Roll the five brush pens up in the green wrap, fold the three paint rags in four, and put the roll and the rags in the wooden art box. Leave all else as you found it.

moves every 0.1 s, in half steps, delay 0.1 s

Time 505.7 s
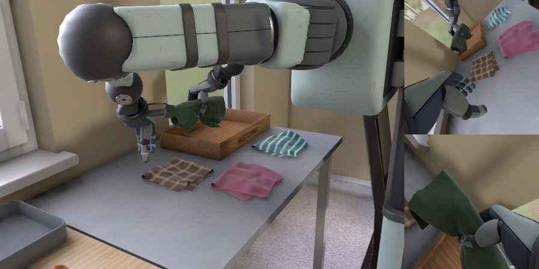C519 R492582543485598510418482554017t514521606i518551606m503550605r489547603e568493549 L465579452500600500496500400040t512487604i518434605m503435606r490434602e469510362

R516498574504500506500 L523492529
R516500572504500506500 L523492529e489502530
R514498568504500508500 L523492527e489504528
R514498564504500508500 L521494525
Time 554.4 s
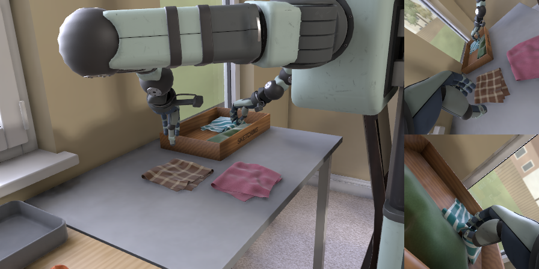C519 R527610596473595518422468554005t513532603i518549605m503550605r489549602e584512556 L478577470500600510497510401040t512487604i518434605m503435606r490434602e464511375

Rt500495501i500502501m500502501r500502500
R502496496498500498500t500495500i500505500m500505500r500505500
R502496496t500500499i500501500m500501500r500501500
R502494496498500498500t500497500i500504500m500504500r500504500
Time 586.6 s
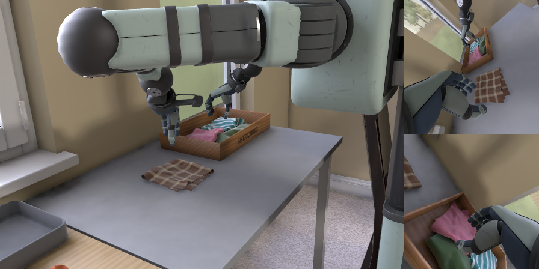C519 R509590555491600505410490543043t512512605i518568605m503567605r490568602e557478537 L478577470501600510497510401040t512487604i518434605m503435606r490434602e464511375

R491496482500482500500 L498494486
R489496478500478498500 L498494484
R487496474500474498500 L495494482
R487498472500470498500t500499500 L493494480
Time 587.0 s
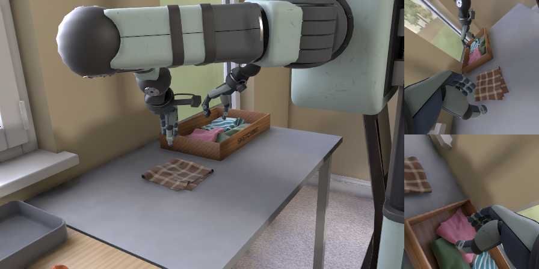C519 R507589551492600503405491529045t512511605i518568605m503568605r490569602e557478536 L477576467500600510497510401040t512487604i518434605m503435606r490434602e465510372

R485498470500468498500 L493494478
R485496468500466498500 L495492476
R483496465500466498500 L493492476
R483498465500466500500 L493492478
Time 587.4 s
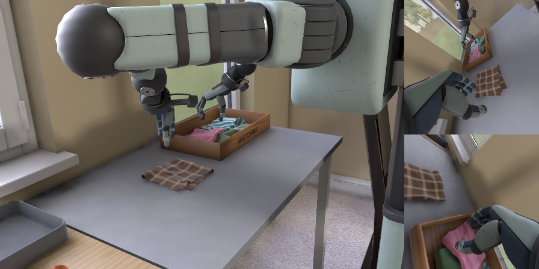C519 R503589545493600501400493505045t512510605i518568605m503568605r490569602e555479536 L476574462500600510497510401040t512487604i518434605m503435606r490434602e467510367

R483498465500464500500 L493494478
R483498467500464498500i500501500m500501500r500501500 L493494478
R483498467500466498500 L493494480
R483498469500468498500 L495494482
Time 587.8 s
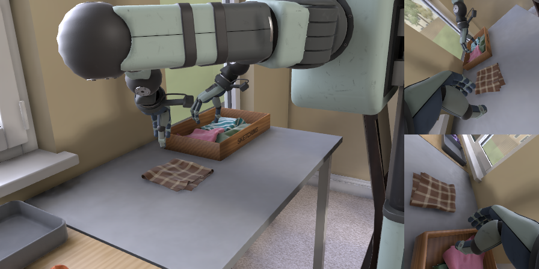C519 R499589537494600499403494478046t512510605i518569605m503568605r490569602e552480534 L474573458500599510497510401040t512487604i518434605m503435606r490434602e469509362

R483502471500470500500 L496496484
R485506470500470500500t500499500 L496496486
R485516468500468500500 L496496486
R481524465500466500500 L496496486
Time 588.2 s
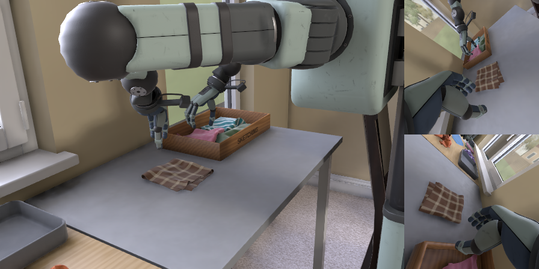C519 R495590530495600498411494456047t512510605i518569605m503569605r490569602e549483532 L472572454500600510497510401040t512487604i518434605m503435606r490434602e471509359

R481530465500466500500 L496496486
R481534465500466500500 L496496486
R481538467500466500500 L496498488
R483536467500468500500m500501500 L498498488
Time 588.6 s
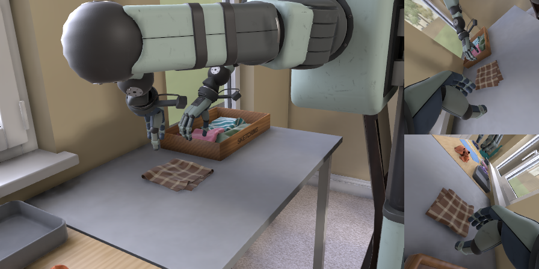C519 R490598521496600496427494431047t512509605i518569605m503569605r490569602e541494530 L471572451500600510497510401040t512487604i518434605m503435606r490434602e473509355

R487534472502474500500 L498496490
R489530476502478500500 L498496492
R491524482500482500500 L500498494
R494516486500488500500 L502498496
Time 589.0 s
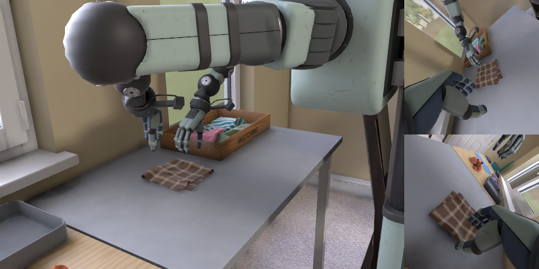C519 R488605516497600497439495421047t512509605i518569605m503570605r490569602e538501528 L470572449500599510497510401040t512487604i518434605m503435606r490434602e474509354

R500508494500494500500
L502498500
hold
R502498500
hold
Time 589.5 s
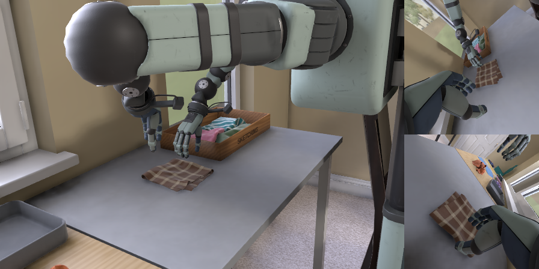C519 R487606515497600496443495418047t512509605i518569605m503570605r490569602e537504527 L469572449500600510497510401040t512487604i518434605m503435606r490434602e474509353

hold
hold
L504498502
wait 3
R504504500
R504510500498500502500
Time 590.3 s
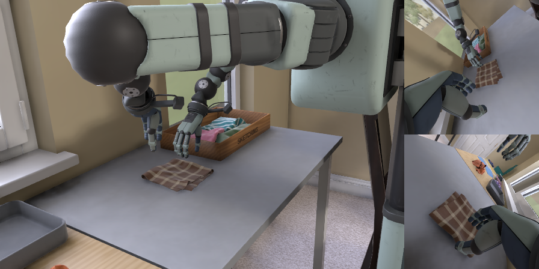C519 R487606515497600496443495418047t512509605i518569605m503570605r490569602e537504527 L470572449500600510497510401040t512487604i518434605m503435606r490434602e474509353

R504514500496498502500
R504516500496498502500
R504518500496500502500
R504518500498500504500
